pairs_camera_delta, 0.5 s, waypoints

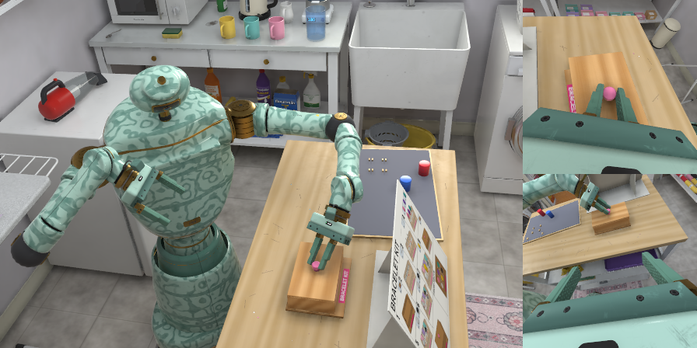R -232 81 1427, 82 52 22, -21 64 -74, 110. L 146 233 1436, -38 92 -3, -79 -31 53, 23. Base. Camera 2013, -8 -79 -61

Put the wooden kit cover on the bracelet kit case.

R: position x=+0 y=+0 z=+1 | L: position x=+0 y=+0 z=+0 rotation rx=+0.1 ry=+0.2 rz=-0.2 grip=+15 | base forward=+0 left=+0 turn_left=+0.0
